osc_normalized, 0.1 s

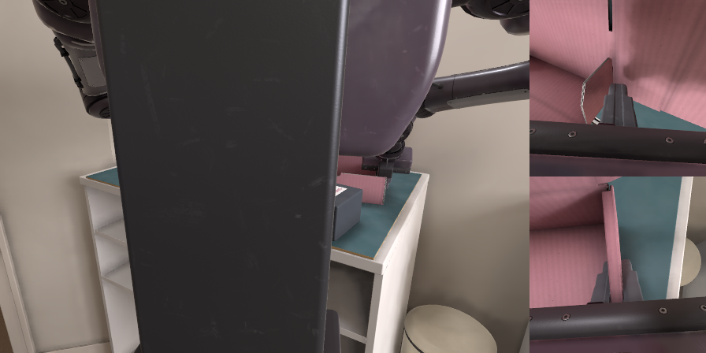R 567 -221 36, 55 -8 -83, -13 -99 0, 9. L 618 27 57, 36 -50 -79, 22 87 -45, 0. Base. Camera -334 -56 343, 94 15 -32, 16 -99 1

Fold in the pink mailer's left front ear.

[0.000, 0.000, 0.000, 0.000, 0.000, 0.000, 0.88, -0.076, 0.035, 0.104, -0.015, 0.032, -0.005, 1.00, 0.000, 0.000, 0.000]
